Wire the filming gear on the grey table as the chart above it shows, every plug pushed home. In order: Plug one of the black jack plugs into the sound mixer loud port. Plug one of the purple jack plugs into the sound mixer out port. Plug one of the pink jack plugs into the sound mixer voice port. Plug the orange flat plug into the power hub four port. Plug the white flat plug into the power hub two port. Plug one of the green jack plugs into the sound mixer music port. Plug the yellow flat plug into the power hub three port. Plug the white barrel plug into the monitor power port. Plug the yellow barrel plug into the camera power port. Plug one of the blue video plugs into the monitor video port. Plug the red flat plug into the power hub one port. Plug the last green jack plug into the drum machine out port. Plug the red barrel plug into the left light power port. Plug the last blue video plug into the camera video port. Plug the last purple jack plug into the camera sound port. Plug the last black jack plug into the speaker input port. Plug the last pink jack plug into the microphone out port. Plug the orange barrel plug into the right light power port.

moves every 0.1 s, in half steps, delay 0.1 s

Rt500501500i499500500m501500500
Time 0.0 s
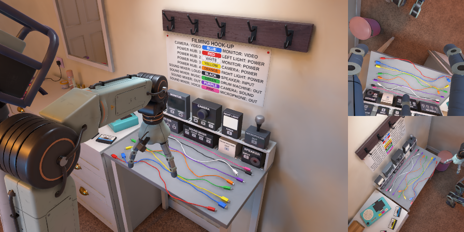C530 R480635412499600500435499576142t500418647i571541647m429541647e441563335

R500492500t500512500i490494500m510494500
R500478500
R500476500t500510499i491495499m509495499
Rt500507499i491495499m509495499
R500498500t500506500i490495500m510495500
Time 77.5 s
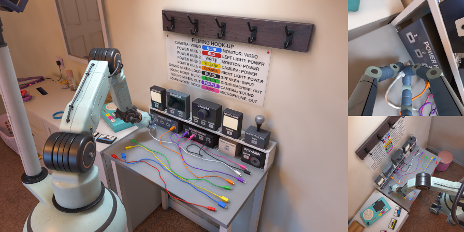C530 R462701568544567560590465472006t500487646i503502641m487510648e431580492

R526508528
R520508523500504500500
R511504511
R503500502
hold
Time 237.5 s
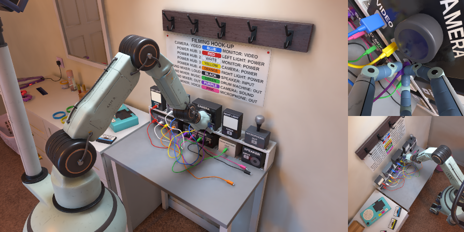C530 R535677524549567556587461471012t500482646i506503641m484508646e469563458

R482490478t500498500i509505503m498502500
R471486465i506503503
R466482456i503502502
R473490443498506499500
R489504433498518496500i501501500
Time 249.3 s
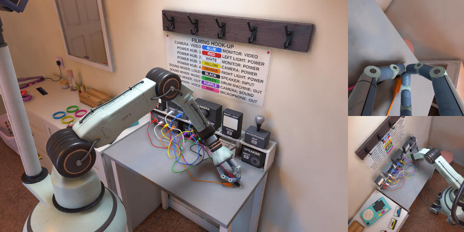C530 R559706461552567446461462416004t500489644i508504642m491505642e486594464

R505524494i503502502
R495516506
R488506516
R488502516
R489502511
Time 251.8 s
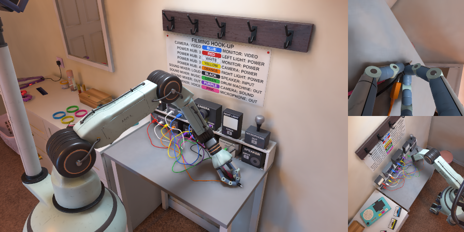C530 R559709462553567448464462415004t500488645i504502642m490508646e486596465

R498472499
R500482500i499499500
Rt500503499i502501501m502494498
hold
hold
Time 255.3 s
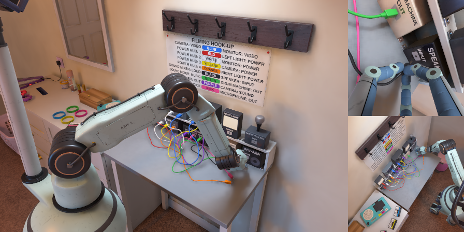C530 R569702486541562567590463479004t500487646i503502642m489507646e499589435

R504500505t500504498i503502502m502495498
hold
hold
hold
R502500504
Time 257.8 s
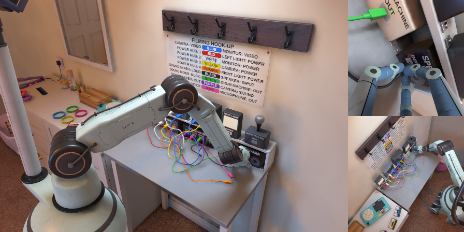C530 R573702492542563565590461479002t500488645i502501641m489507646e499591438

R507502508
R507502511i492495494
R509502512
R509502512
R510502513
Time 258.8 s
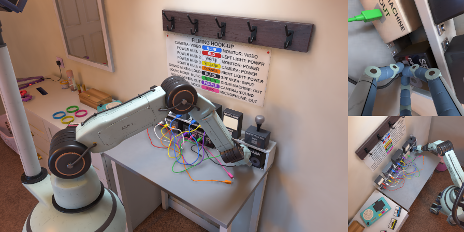C530 R574702493542564564590462479001t500487645i500500640m488505646e499592439

R500502500t500499500i501500500m499500500
Rt500497500i503501500m497501500
R500500500t500497500i503502500m497501500
R498498499
R493490489
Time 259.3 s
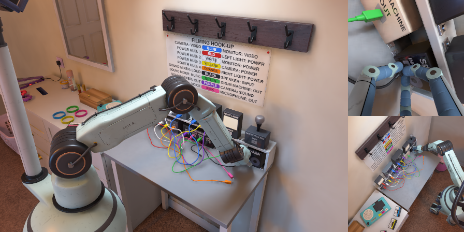C530 R574702493542564565590461479007t500484646i503501640m485507646e499592439

R487482485500502500500i504502502
R479480481500512500500t500499500i508505504m500501500
R474482482500522500500t500498500i510506505m499502500
R474490488499530502500t500498501i509505505m499502501
R476498494499534502500
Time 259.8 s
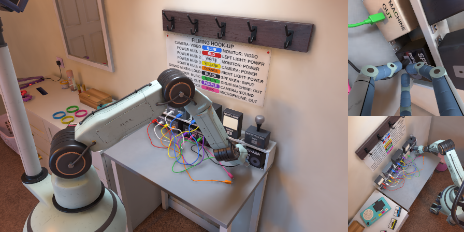C530 R570698489548563561588461471015t500483646i510506643m484508646e496585439

R478502498499536502500i503502502
R481502498500538500500i502501501
R481504498500538500500
R481504498499538502500
R483502499499538502500
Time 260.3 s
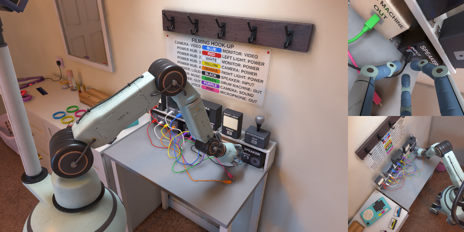C530 R565698487565564541573462444021t500481647i516509647m483509647e490580447

R483502499500538500500
R483502499500538500500
R481502498500538500500
R481502498502538501500
R483502499500538503500
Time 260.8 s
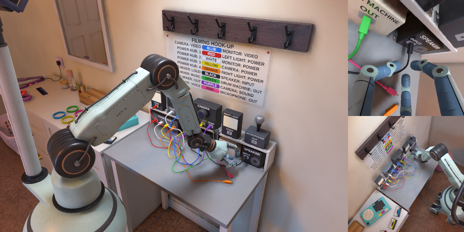C530 R560699486574565516550462422022t500481647i516509647m483509647e483579457

R484502498499538502500
R484502498500538500500
R482504496500538500500
R484504498499538502500
R483504499499538502500
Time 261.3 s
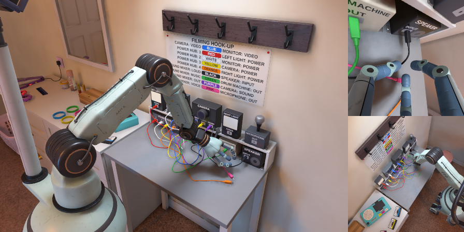C530 R555700485575566490520463409022t500481647i516509647m483509647e478581466

R483504499500540500500
R484504498502538501500
R484506498502538501500
R484506498500538500500
R482508496499536502500
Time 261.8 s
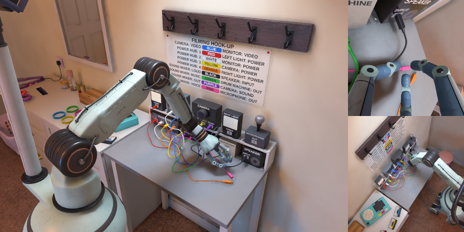C530 R550701484566567465487464408022t500481647i516509647m483509647e476587472

R486506499500530500500
R490504500500524500500
R496502499500514500500
hold
hold
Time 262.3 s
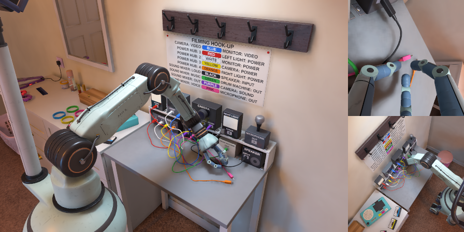C530 R546702483554567449465463414022t500481647i516509647m483509647e476592475

hold
R519508485500508500500
R536518470500518500500
R537524468499518502500
R531526473499514502500
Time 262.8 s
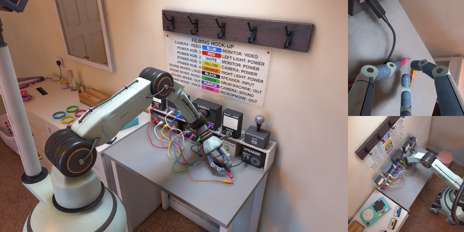C530 R550704480551567446459463417022t500481647i516509647m483509647e479596474

R517524485500508500500
R505522494
R501512498
hold
hold
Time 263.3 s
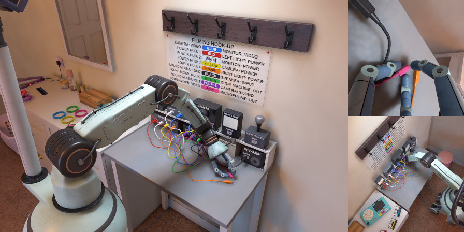C530 R555710476546567442453463420022t500481647i516509647m483509647e483604473

R499500502
hold
hold
R500506500t500505500i495498500m505497500
R499510502
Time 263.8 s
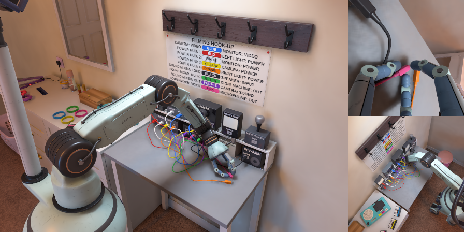C530 R554710476546567442454463420021t500481647i516509647m483509647e483604473

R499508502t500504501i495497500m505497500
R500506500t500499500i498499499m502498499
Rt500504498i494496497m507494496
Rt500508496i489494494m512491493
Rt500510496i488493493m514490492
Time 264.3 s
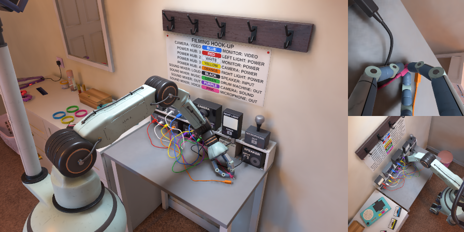C530 R554711476547567442454463420008t500488645i509505645m488509647e483605473

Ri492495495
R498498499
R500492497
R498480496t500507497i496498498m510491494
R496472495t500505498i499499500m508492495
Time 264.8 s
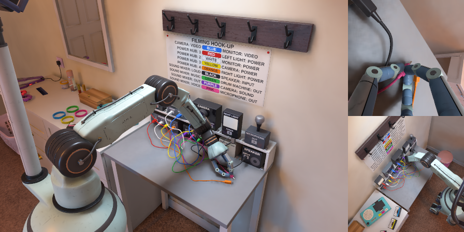C530 R554710476547567442454463420003t500489646i504502642m490509647e482604473

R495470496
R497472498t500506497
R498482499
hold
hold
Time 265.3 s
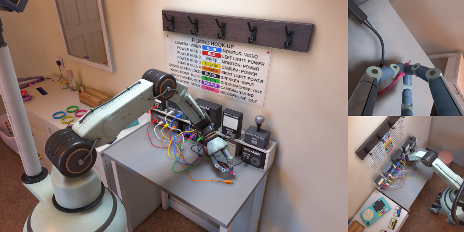C530 R553703475547567442454463420003t500488646i503502643m490509647e481597472

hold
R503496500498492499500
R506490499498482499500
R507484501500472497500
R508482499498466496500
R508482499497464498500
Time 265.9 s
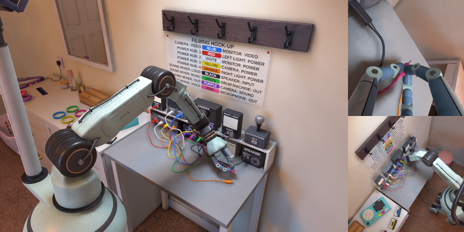C530 R555701475554566448464463415003t500488646i503502643m490509647e480593471

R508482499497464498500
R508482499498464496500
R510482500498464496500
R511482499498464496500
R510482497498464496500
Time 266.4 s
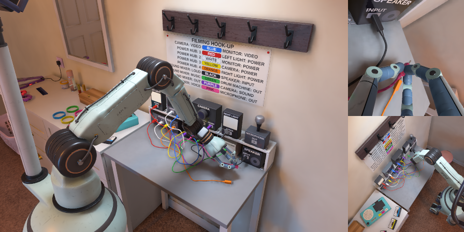C530 R558696476571562468493461408003t500488646i503502643m490509647e479583466

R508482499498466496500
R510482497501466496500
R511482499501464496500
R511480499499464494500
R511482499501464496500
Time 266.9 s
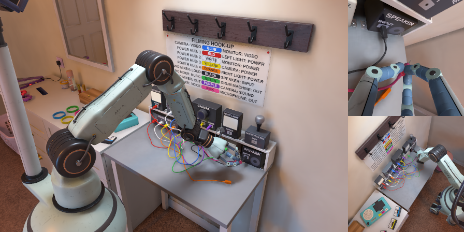C530 R561691476580559493522460411003t500488646i503502643m490509647e480576459

R511482499501462496500
R511482499500462497500t500507496i497499498m509491494
R511482499501464496500t500507497i498499499m508492495
R511480499501464496500i497498499m510491494
R513482500501462496500t500508496i496498498m511490493
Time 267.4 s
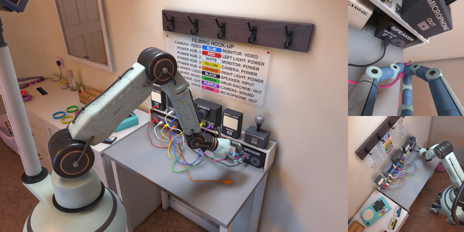C530 R564687476581556518547459422003t500488646i503502643m490509647e483571449

R511482499502462497500t500509495i495498497
R511482499502464497500
R514482498502464497500t500509496i496498497
R514482498504462495500t500508496i497498498m510491493
R514482501504462495500t500509496i496498498m511490493
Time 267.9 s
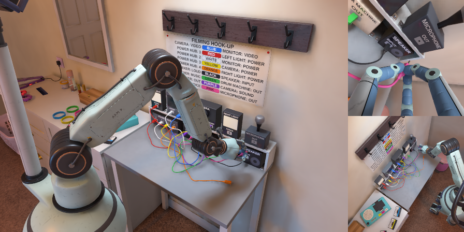C530 R567681477572553545569458441002t500488646i503502643m491509647e487569437

R516484505502464497500
R523490516503470500500
R530498526503478500500t500508497i498499499m509491494
R528504529501486498500t500506497i500500499m507492495
R520506523
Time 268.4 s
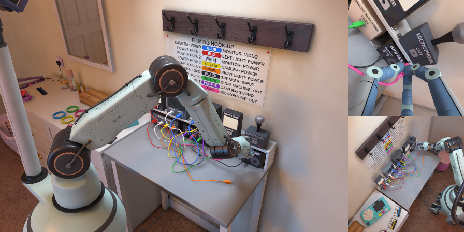C530 R573677481554549568583457465002t500488646i503502643m491509647e492573430

R510502513t500506497i501500500
Ri500499500
hold
R500500500
hold
R502498504498502503500
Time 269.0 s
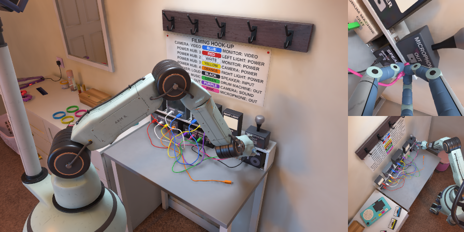C530 R575678484553549569584457467003t500488646i504502643m491509647e493576431

R505496506495502506500
R507496508495502506500
R507498508495504506500
R506502505
R505504504
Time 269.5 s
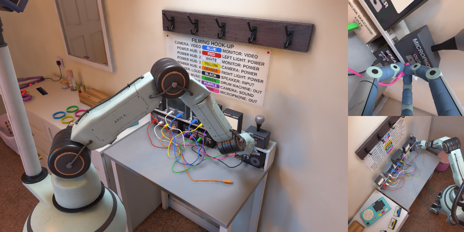C530 R576678485552554566585459466003t500488646i504502643m491509647e492575433

R506504502
R504504501
R503500502
R504498505
R504498508
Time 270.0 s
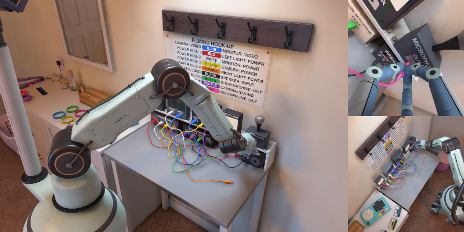C530 R578678486552554566585460466003t500488646i504501643m491509647e493576433

R505500506t500508496i497499499m508491495
R505500506t500509496i496499498m509490494
Rt500510495i495498497m510489493
hold
hold
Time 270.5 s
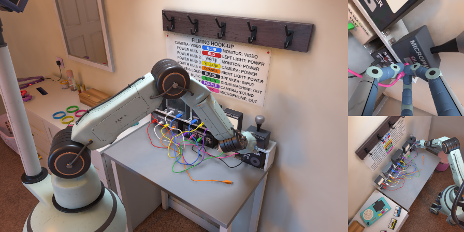C530 R578678487552554566585460466003t500488646i503501643m491509647e493576434

Rt500514493i491495494m516486489
Rt500516491i488494492m519485486
R504502505i488494491
R507502508
R507502511t500516491i489494492m519485485
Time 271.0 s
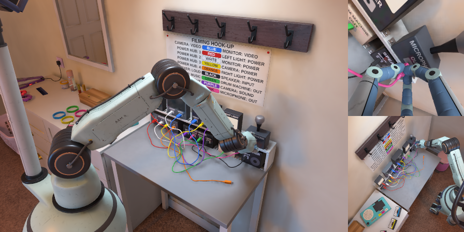C530 R578678487552554566585460466001t500489646i502501642m491509646e493576434

R510502513
R512502514
R513504515
R512504514
R502502501
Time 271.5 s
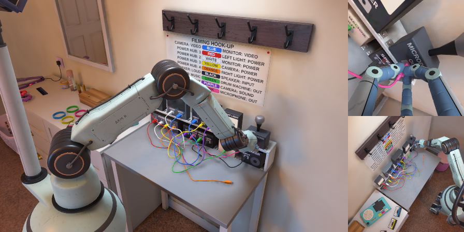C530 R580678489552554566585460466001t500489646i502501641m491508646e493577434

R502504501
Ri489494492m520485486
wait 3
R502504501t500513493i491495494m516488489
R500504500t500505498i496498498m507495497
Rt500499500i501500500m499500500
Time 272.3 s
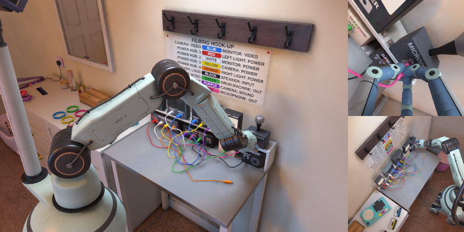C530 R579678488552554566585460466001t500489646i502501641m491509646e493577434

Rt500497500i503501500m497501500
R500502500t500495499i504503500m496502499
R498500496t500494500i509506503m494502500
R488494486t500495500i510506504m495500500
R477488474t500498501i509505504
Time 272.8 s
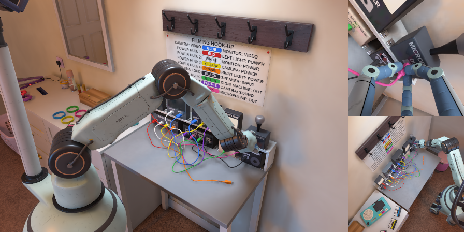C530 R579678488552554566585460466008t500484646i505502641m488510646e493576434

R467484461i506504503
R460484454500504500500
R457494461499516502500i502501501
R456506476498528503500
R461518488496534502500
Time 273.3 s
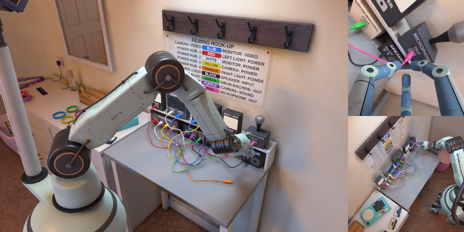C530 R570675478556554563583460461021t500481647i515509646m484510647e488568430

R468524495496536502500
R473526499498536503500
R473524499498536503500
R473524499498536503500
R474524500498538503500
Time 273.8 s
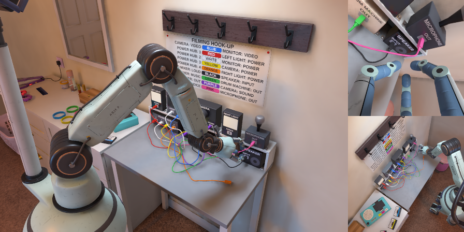C530 R561681475571558540567460437021t500481647i516509647m484510647e483565439

R473526499498538503500
R473526499499538504500
R476524499499536504500
R476524499498536503500
R476524499498538503500
